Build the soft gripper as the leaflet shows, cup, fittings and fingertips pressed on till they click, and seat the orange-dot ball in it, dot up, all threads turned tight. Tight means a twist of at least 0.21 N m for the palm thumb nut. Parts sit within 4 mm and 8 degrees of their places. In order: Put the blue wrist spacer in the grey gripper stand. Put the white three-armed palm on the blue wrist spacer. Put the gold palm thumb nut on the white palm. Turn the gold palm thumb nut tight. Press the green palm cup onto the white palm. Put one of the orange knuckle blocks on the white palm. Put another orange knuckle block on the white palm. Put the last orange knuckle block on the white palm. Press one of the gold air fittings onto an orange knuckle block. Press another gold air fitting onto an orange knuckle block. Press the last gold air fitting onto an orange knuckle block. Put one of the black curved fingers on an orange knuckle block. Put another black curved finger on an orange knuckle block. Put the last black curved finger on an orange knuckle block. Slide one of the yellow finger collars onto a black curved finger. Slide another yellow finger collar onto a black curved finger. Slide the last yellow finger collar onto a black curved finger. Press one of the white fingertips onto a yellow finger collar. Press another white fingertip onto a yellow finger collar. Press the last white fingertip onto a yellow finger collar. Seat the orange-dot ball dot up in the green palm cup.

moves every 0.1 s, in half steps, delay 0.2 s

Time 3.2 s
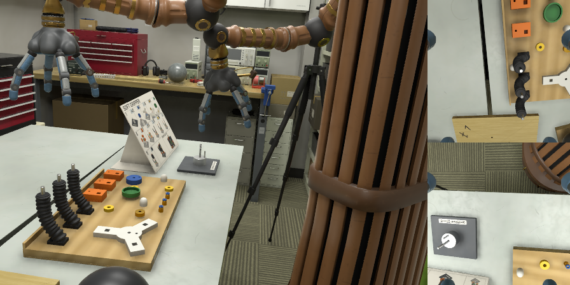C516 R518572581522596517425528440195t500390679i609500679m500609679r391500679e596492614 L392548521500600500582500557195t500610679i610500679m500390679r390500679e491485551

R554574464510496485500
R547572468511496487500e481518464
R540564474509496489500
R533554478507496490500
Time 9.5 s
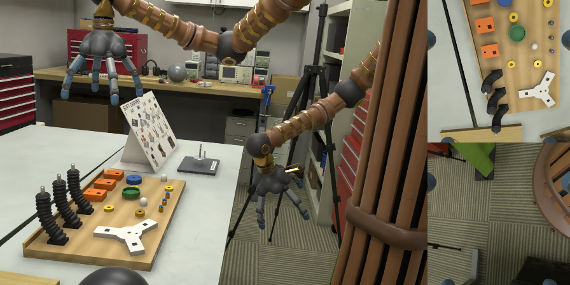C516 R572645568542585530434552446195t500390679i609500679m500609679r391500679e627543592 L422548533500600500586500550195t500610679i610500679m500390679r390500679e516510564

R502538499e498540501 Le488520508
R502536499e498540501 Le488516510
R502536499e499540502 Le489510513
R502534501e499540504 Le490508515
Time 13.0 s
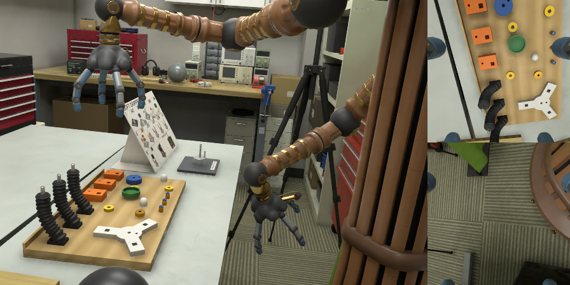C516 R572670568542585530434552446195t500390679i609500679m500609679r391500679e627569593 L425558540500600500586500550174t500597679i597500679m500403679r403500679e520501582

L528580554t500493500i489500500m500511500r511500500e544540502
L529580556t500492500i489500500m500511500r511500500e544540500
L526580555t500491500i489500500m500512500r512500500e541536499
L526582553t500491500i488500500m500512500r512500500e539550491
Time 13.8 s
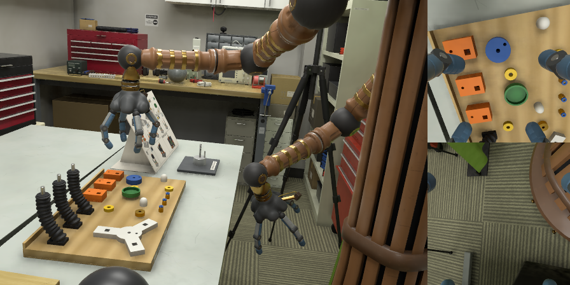C516 R572670568542585530434552446195t500390679i609500679m500609679r391500679e627570593 L436596565500600499586500550123t500576679i567500679m500433679r433500679e539519581

L511556518t500488500i487500500m500513500r513500500e505524490
L507546509t500488500i494500500m500506500r506500500e501520489
L502536501t500487500i495500500m500505500r505500500e497516490
L504526499i499500500m500501500r501500500
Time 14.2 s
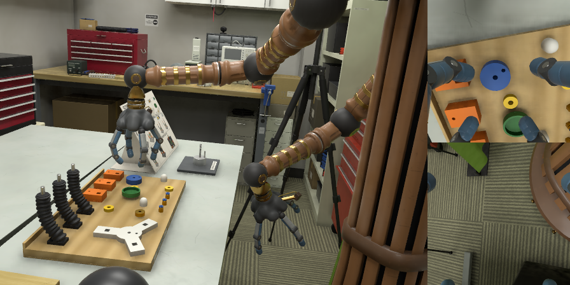C516 R572670568542585530434552446195t500390679i609500679m500609679r391500679e627570593 L439612572501600499586500550095t500563679i552500679m500448679r448500679e542526579

L502510499t500493498i487500497m500513497r513500497
L502500499t500497500i498500500m500501500r501500500
Lt500494499i494500498m500506498r506500498
Lt500498501i505500501m500495501r495500501
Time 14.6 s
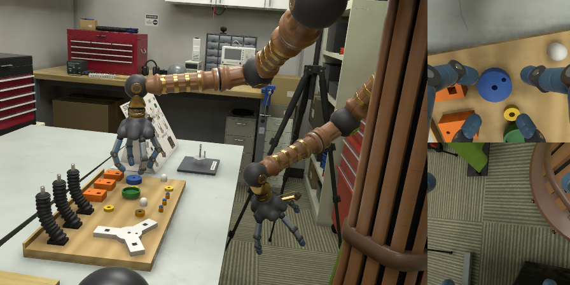C516 R572670568542585530434552446195t500390679i609500679m500609679r391500679e627570592 L439618572500600500586500550075t500550679i546500679m500455679r455500679e541528578

hold
hold
L504496499
L506494498
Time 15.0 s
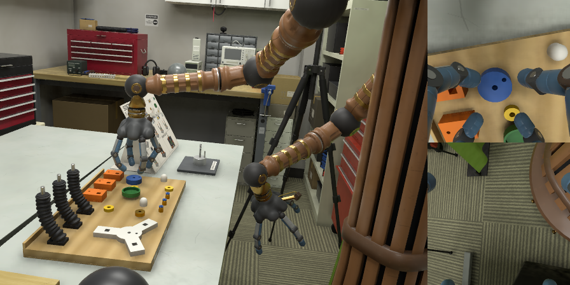C516 R572670568542585530434552446195t500390679i609500679m500609679r391500679e627570592 L439618572500600500586500550070t500546679i544500678m500456678r456500678e542528578

hold
hold
hold
L500500500
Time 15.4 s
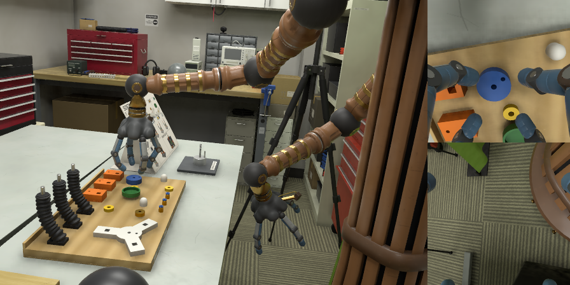C516 R572670568542585530434552446195t500390679i609500679m500609679r391500679e627570592 L439618572500600500586500550073t500546679i547500679m500453679r453500679e542528578

L500502500
L498506501
L498506501
L498506499
L498506499
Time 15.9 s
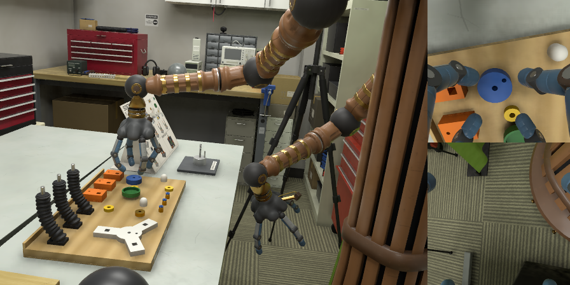C516 R572670568542585530434552446195t500390679i609500679m500609679r391500679e627570592 L439618572500600500586500550073t500546679i547500679m500453679r453500679e541529578

L498506501
L498506501
L498506501
L500506500
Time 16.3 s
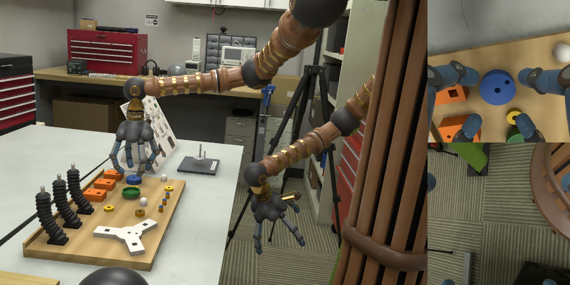C516 R572670568542585530434552446195t500390679i609500679m500609679r391500679e627570592 L438621572500600500586500550073t500546679i547500679m500453679r453500679e540529577

L502506499
L504506499
L502506499
L502506499
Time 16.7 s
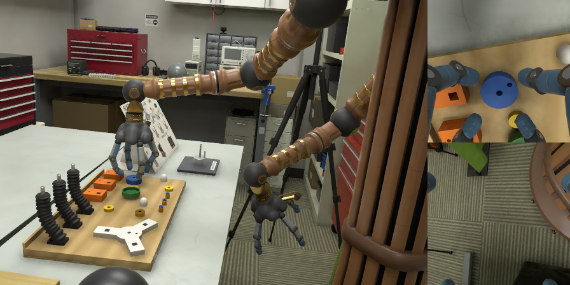C516 R572670568542585530434552446195t500390679i609500679m500609679r391500679e627570592 L437623573500600500586500550073t500546679i547500679m500453679r453500679e539530576

L502506499
L504508499
L504508499
L502506499
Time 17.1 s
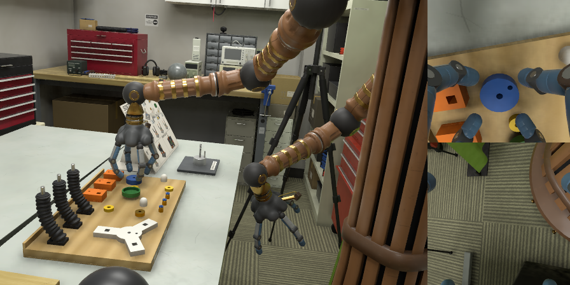C516 R572670568542585530434552446195t500390679i609500679m500609679r391500679e627570592 L437625573500600500587500550073t500546679i547500679m500453679r453500679e539531576

L502506499
L503508497
L503508497
L502506499
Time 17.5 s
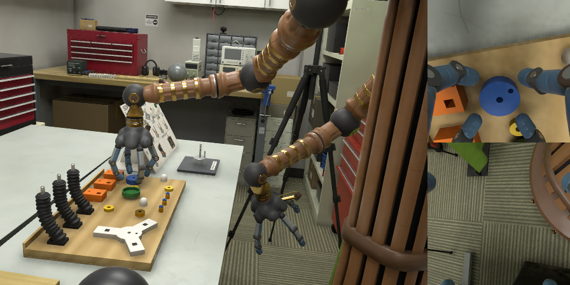C516 R572670568542585530434552446195t500390679i609500679m500609679r391500679e627570592 L437626573500600500586500550073t500546679i547500679m500453679r453500679e539532575

L502506499
L502506499
L502506499
L502508499
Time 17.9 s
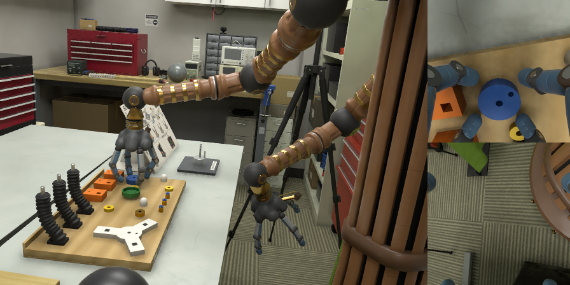C516 R572670568542585530434552446195t500390679i609500679m500609679r391500679e627570592 L437628573500600500586500550073t500546679i547500679m500453679r453500679e539533575

L502498499
hold
L502498499
hold
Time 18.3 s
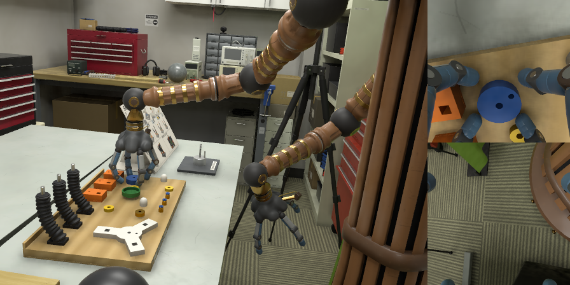C516 R572670568542585530434552446195t500390679i609500679m500609679r391500679e627569592 L437630573500600500586500550073t500546679i547500679m500453679r453500679e539534574

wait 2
Lt500498499i499500500m500501500r501500500
L504498499t500492500i494500500m500506500r506500500
Lt500488500i488500500m500512500r512500500
Lt500489500i488500500m500512500r512500500
Lt500494500i495500500m500505500r505500500
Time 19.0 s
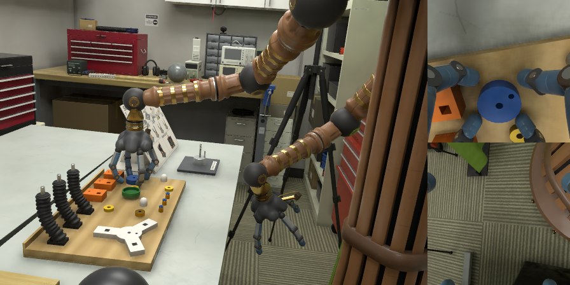C516 R572670568542585530434552446195t500390679i609500679m500609679r391500679e627570592 L437630573500600500586500550072t500545679i546500679m500454679r454500679e539534574

Lt500499500i498500500
Lt500493497i492500496m500510496r509500496
Lt500488494i484500492m500518492r518500492
L502498499t500486493i481500491m500521490r521500490
L502486499t500485493i481500491m499522490r521500490
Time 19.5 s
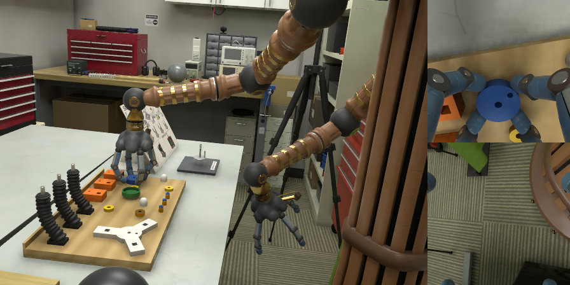C516 R572670568542585530434552446195t500390679i609500679m500609679r391500679e627570592 L438630573500600500586500550051t500534679i535500678m500463679r464500679e539534574

L502468501r521500490
L510454507500504500500
L520448519500510500500i481500492
L533450534498512501500
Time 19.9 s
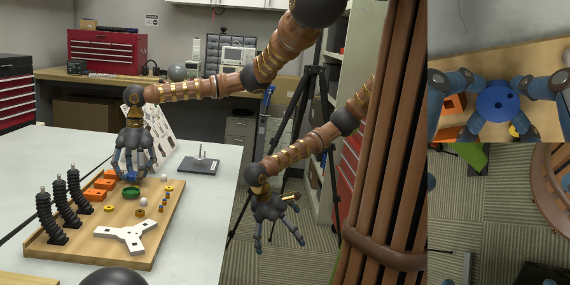C516 R572670568542585530434552446195t500390679i609500679m500609679r391500679e627570592 L437627573500600500586500550049t500533678i534500678m500464678r465500678e539533575

L545454549498514501500e543478519
L555456561500516500500e551476519
L564460569500518500500e554480514
L567466572500520500500e555482511
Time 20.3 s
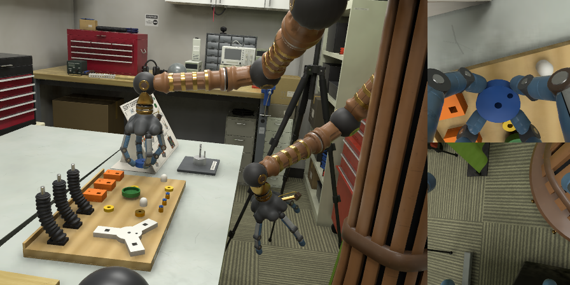C516 R572670568543585530434552446195t500390679i609500679m500609679r391500679e627570592 L445615582499600500591501541049t500533678i534500678m500464678r465500678e548529579

L567468574500518500500
L567470574499518498500
L567470574499518498500
L567472574500518500500e543480506
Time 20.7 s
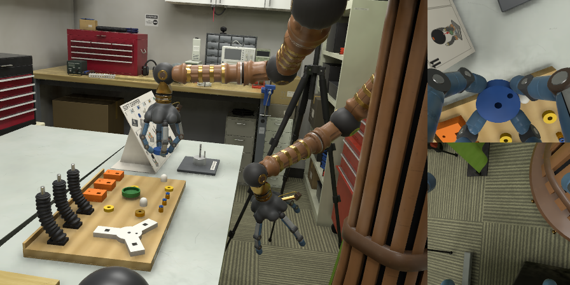C516 R572670568542585530434552446195t500390679i609500679m500609679r391500679e627570592 L460608598499600500596501527049t500533678i534500678m500464678r465500678e561525581

L568472576500520500500e541478505
L570472576499520498500e536482502
L567472574499518498500e532480503
L565474573502518499500e528482502
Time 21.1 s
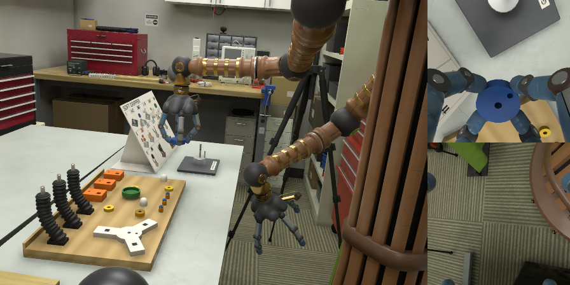C516 R572670568542585530434552446195t500390679i609500679m500609679r391500679e627570592 L473603613499600500599501515049t500533678i534500678m500464678r465500678e573521582

L564480571502518499500e523484502
L561490566502516499500e517488501
L552500558502514499500e507494502
L539516541502512499500
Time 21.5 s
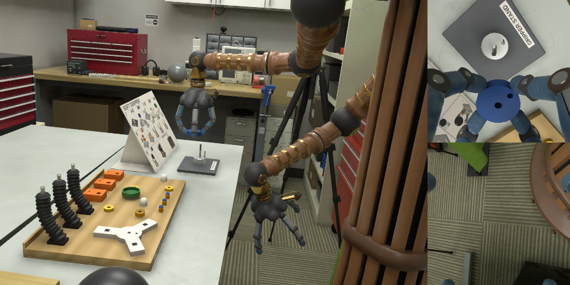C516 R572670568542585530434552446195t500390679i609500679m500609679r391500679e627569592 L489597632500600500600500499049t500533678i534500678m500464678r465500678e580517582

L524530524502510499500
L511534509
L502528501
L499516498500500500500
